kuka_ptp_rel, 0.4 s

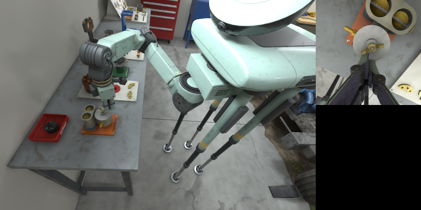R joints 68 109 -63 119 -60 103 -136, 583 -18 1008, 0 -1 -100, 27 -96 1, 0. Torso joints 607. Base. Camera 529 386 1500, -24 -60 -77, -96 25 11

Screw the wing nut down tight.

PTP_REL {A1 -6.03, A2 0.34, A3 -2.26, A4 -4.05, A5 -2.02, A6 0.12, A7 -3.88}
GRIP(0.5)
